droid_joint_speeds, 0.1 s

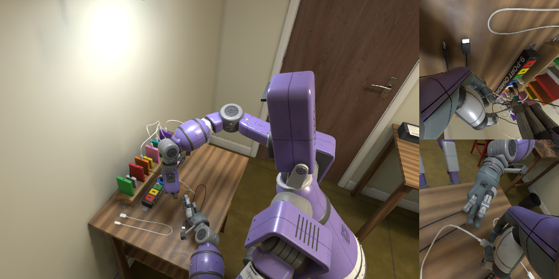R joints 121 19 -105 77 113 -70 -71, 518 -24 121, 18 -27 -95, -52 79 -33, 2, tips 18 34 107, 18 57 108, 6 45 63, -10 42 56. L joints 50 44 -67 122 -13 -26 -123, 456 -16 113, 67 -67 32, -18 27 95, 19, tips 15 -29 124, 23 -63 125, 6 -63 125, -10 -40 66. Torso joints 401. Base. Camera 176 589 1049, 24 -71 -66, -92 -38 8

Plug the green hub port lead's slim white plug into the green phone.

[0.00, 0.00, 0.00, 0.01, 0.00, 0.00, 0.01, 1.00, 0.000, 0.000, 0.000, 0.000, 0.000, 0.000, 0.000, 0.000, 0.000, 0.000, 0.000, 0.000, 0.39, 0.02, -0.26, -0.08, 0.13, -0.18, -0.33, 0.80, 0.000, 0.000, 0.000, 0.000, 0.000, 0.000, 0.000, 0.000, 0.000, 0.000, 0.000, 0.000, 0.000, 0.000, 0.000, 0.00]
